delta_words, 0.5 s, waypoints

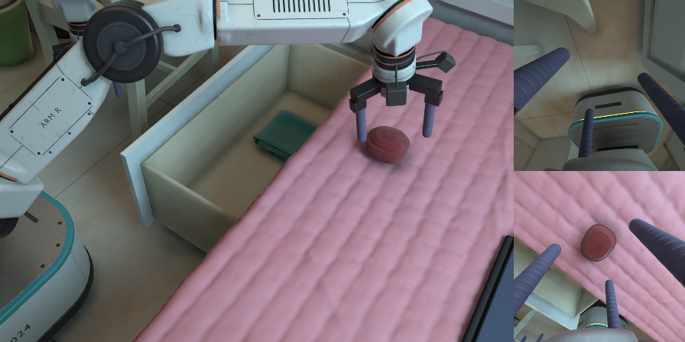R 269 629 647, 23 97 7, 80 -15 -58, 116. L -372 794 935, 0 100 0, 82 0 -57, 116. Camera 1179, 2 77 64, 100 -2 0

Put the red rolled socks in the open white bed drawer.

R right 6 down 73 away 9 L right 0 tipaway 0
